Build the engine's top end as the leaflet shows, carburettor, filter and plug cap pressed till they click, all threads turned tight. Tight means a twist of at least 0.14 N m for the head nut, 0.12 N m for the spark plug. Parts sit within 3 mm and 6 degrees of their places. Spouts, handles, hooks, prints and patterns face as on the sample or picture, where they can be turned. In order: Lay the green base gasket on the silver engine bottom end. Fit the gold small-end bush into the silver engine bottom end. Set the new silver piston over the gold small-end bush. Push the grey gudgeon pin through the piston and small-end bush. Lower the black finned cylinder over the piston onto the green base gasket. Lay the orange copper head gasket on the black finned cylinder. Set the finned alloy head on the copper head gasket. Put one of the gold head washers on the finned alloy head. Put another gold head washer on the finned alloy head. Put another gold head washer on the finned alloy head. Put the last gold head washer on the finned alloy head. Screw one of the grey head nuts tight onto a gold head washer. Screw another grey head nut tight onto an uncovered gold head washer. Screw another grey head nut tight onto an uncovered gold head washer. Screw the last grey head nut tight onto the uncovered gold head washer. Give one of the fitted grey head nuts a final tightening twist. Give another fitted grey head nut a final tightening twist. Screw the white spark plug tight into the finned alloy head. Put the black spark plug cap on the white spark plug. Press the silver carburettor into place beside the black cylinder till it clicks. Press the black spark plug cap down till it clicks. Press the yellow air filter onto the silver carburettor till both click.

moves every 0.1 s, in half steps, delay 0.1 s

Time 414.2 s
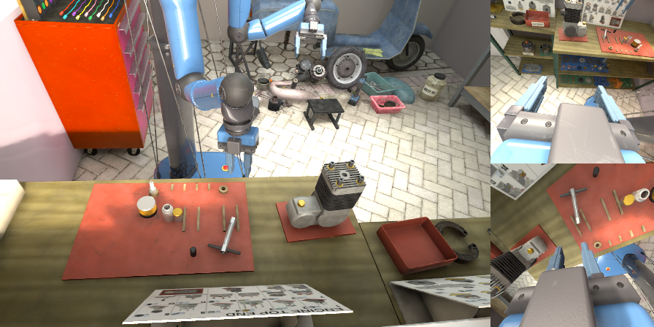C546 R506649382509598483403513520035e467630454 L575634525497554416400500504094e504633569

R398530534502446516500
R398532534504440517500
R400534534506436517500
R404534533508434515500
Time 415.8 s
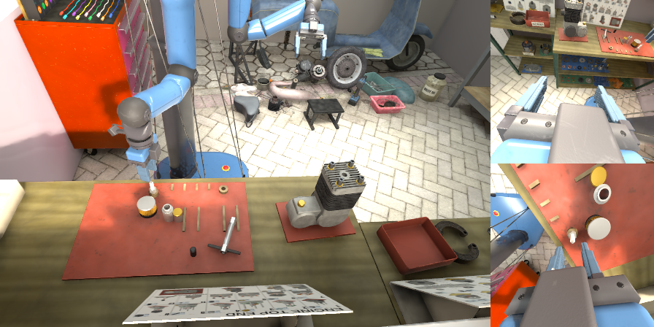C546 R441675397500600500480500402035e459633473 L575634525497554416400500504094e504633569

R500500500
hold
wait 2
R500510500500504500492
R500522498500510500500
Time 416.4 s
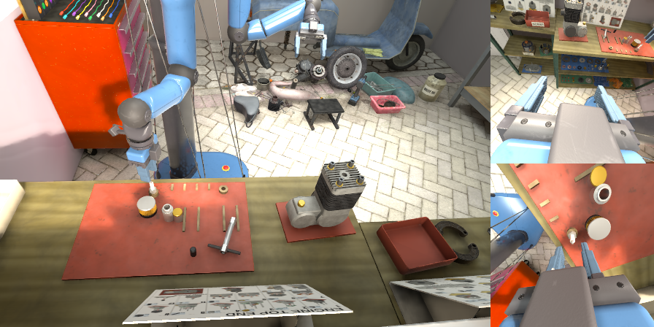C546 R441675397500600500480500402035e459633473 L575634525497554416400500504094e504633569

R500528500500508500500
R500528500
R500530500
R500530500
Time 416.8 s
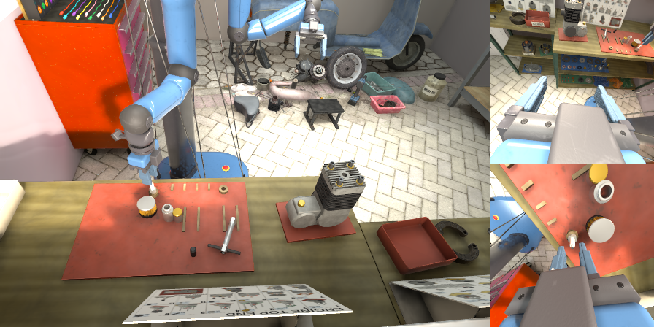C546 R441681397500600500475500403027e459633474 L575634525497554416400500504094e504633569

R500530500
R498528500
R500528500
R500530500
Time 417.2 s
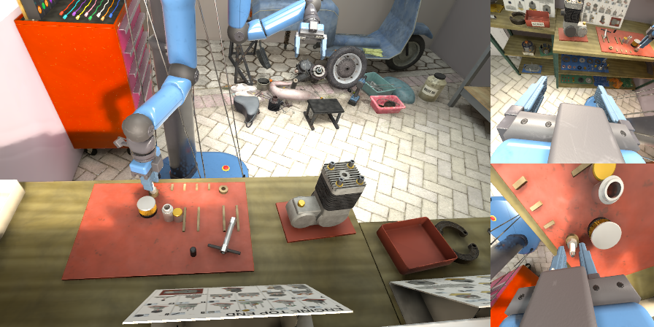C546 R441688397500600500475500403027e459633475 L575634525497554416400500504094e504633569

R500526500
R500522500
R500512500
hold
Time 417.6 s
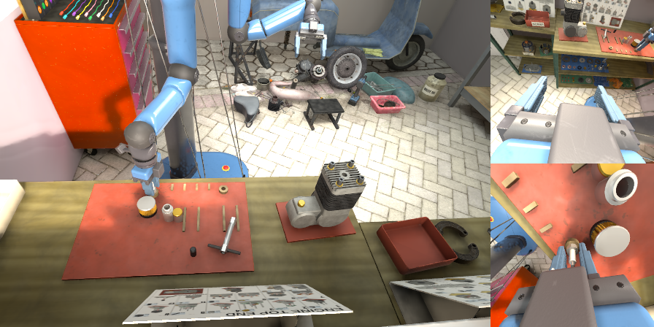C546 R441694397500600500475500403027e459633475 L575634525497554416400500504094e504633569

hold
R500500500500500500473
hold
hold
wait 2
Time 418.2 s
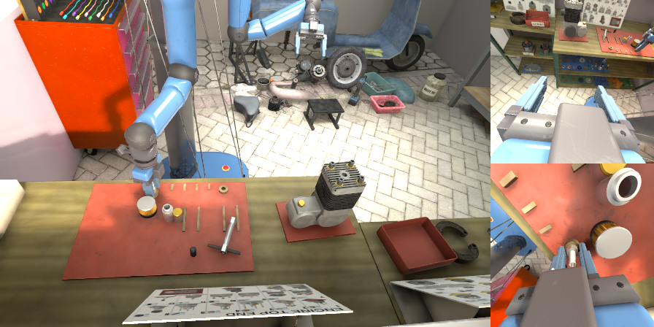C546 R441695397500600500475500403026e459633475 L575634525497554416400500504094e504633569

hold
hold
hold
R500482500
R500460498
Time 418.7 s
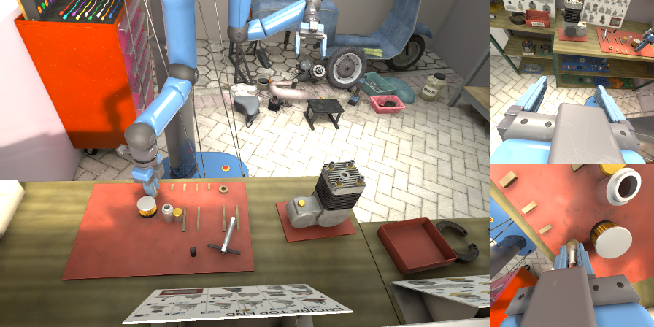C546 R441694397500600500475500403020e459633475 L575634525497554416400500504094e504633569

R506440487500494500500
R515426470500484500500
R530436446500470498500
R547456428500458498500
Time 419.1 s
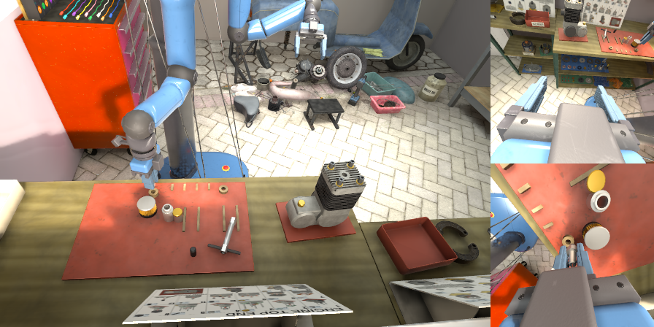C546 R443680392500600499484499401020e458633472 L575634525497554416400500504094e504633569

R558466420500452500500
R564466422500452500500
R569466429500452500500
R574466434500452500500
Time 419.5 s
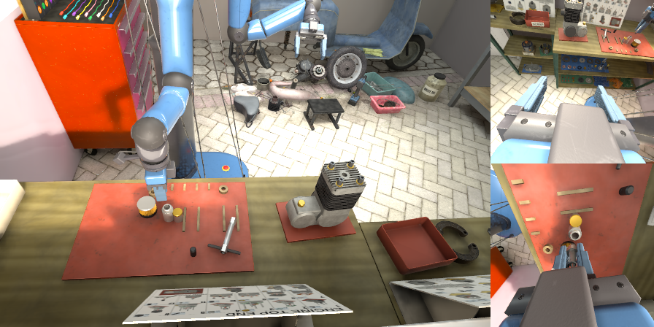C546 R457672375500600500520500402020e458631455 L575634525497554416400500504094e504633569

R581466441500454498500
R584466448498454498500
R588466454498454500500
R591466461500454500500
